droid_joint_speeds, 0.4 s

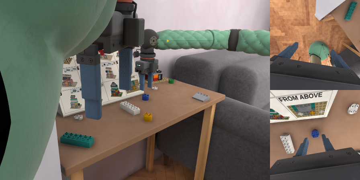R joints 87 37 -87 107 -93 92 -111, 740 -84 805, 0 0 -100, 1 -100 0, 46. L joints 82 93 -54 141 112 -107 76, 406 434 995, 0 0 -100, 41 -91 0, 110. Torso joints 479. Base. Camera 177 645 1113, 62 -71 -34, -75 -66 3

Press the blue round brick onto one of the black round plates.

[-0.09, 0.00, -0.09, -0.03, -0.08, -0.13, -0.02, 0.58, 0.00, 0.00, 0.00, 0.00, 0.00, 0.00, 0.00, 0.00, -0.002, 0.000, 0.000, 0.000]
